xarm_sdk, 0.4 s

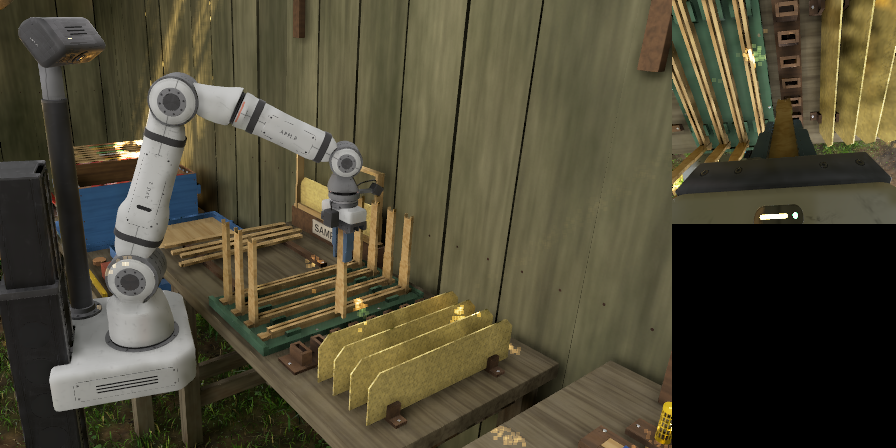R 508 -125 232, 1 0 -100, 28 -96 0, 26. Base. Camera 65 -1247 748, 33 88 -34, 94 -34 3
arm.set_servo_cartesian([507.9, -124.7, 231.9, 179.9, -0.6, 16.1])
arm.set_gripper_position(204)
base.move(0.0, 0.0, 0.0)

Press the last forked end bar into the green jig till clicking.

arm.set_servo_cartesian([409.0, -98.3, 231.2, 179.9, -0.3, 16.1])
arm.set_gripper_position(1)
